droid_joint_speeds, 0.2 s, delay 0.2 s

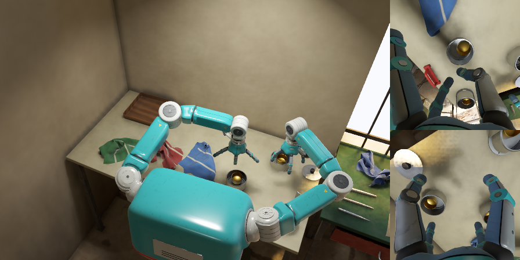R joints 82 65 -57 96 -85 102 124, 493 -293 179, 0 -1 -100, -27 96 -1, 124, tips 0 -69 123, 68 0 123, 0 68 123, -69 0 123. L joints 117 19 -81 81 -68 84 95, 397 -72 198, 0 0 -100, 98 18 0, 13, tips 0 13 123, 96 0 109, 0 -13 123, -96 0 109. Torso joints 335. Base. Camera -667 -269 1460, 66 24 -71, 35 -94 0

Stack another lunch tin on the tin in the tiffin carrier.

[0.05, -0.52, -0.17, -0.88, -0.26, -0.17, -0.41, 0.02, 0.000, 0.000, 0.000, 0.000, 0.000, 0.000, 0.000, 0.000, 0.000, 0.000, 0.000, 0.000, 0.00, 0.00, 0.00, 0.00, 0.00, 0.00, 0.00, 0.90, 0.000, 0.000, 0.000, 0.000, 0.000, 0.000, 0.000, 0.000, 0.000, 0.000, 0.000, 0.000, 0.000, 0.000, 0.000, 0.00]
